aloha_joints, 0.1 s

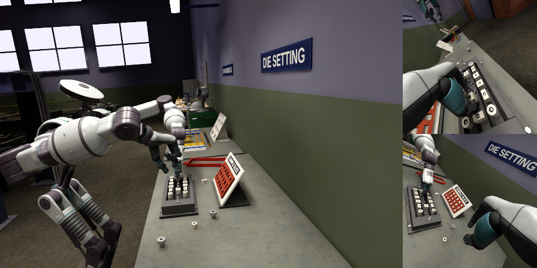R joints 122 69 -77 75 123 -74 -49, 774 -505 1183, 12 16 -98, 58 79 20, 9, tips 21 37 153, 24 80 155, 8 54 93. L joints 134 34 -116 108 105 -30 -10, 669 -54 960, 1 -4 -100, -26 97 -4, 9, tips 22 -36 153, 24 -75 155, 9 -55 79. Torso joints 429. Base. Camera 1060 -1370 1497, -17 96 -22, 98 16 -8
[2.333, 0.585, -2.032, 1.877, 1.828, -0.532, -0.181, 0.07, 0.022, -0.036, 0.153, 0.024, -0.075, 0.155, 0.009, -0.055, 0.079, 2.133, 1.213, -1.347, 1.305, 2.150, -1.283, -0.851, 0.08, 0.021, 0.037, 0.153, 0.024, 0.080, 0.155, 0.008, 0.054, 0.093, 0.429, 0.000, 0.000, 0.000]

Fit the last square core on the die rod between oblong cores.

[2.319, 0.581, -2.044, 1.875, 1.810, -0.514, -0.176, 0.00, 0.023, -0.050, 0.149, 0.026, -0.062, 0.151, 0.009, -0.055, 0.079, 2.131, 1.213, -1.347, 1.306, 2.150, -1.282, -0.852, 0.08, 0.022, 0.037, 0.153, 0.023, 0.079, 0.155, 0.009, 0.055, 0.093, 0.430, 0.000, 0.000, 0.000]
